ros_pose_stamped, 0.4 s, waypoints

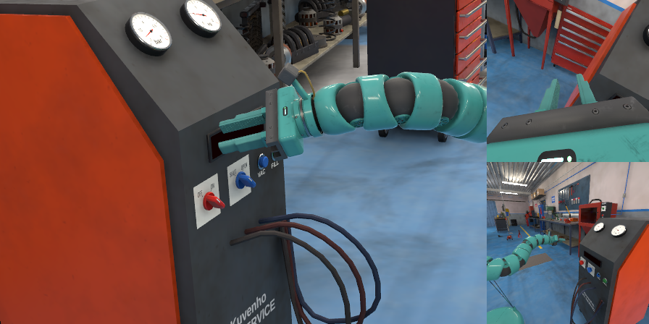R 696 -51 884, 96 14 -24, 25 -81 53, 33. Camera 218 1106 1272, 34 -88 -33, -94 -34 -7
pose: {position: {x: 0.6956, y: -0.0514, z: 0.8842}, orientation: {x: 0.738, y: 0.276, z: 0.601, w: 0.132}}
gripper: {position: 0.0334}

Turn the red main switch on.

pose: {position: {x: 0.7190, y: -0.1861, z: 0.8154}, orientation: {x: 0.675, y: 0.213, z: 0.627, w: 0.327}}
